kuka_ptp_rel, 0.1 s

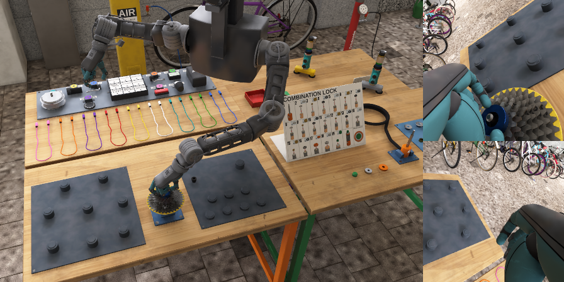R joints 73 86 -47 123 75 -89 49, 459 -399 383, -1 0 -100, 97 -26 -1, 38, tips 15 11 114, 15 83 114, 6 44 74, -10 40 66. L joints 72 16 -78 61 73 -50 -2, 689 11 120, 1 0 -100, -71 70 -1, 21, tips 17 -22 107, 17 -71 108, 6 -44 64, -10 -42 56. Torso joints 384. Base. Camera 1618 552 1303, -71 -27 -65, -37 93 2

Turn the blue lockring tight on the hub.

R: PTP_REL {A1 -0.04, A2 0.06, A3 -0.02, A4 0.01, A5 -0.01, A6 0.07, A7 -0.02}
R: GRIP(37.8)
L: PTP_REL {A1 0.71, A2 -2.18, A3 0.57, A4 -5.52, A5 6.99, A6 -2.68, A7 -13.16}
L: GRIP(6.2)
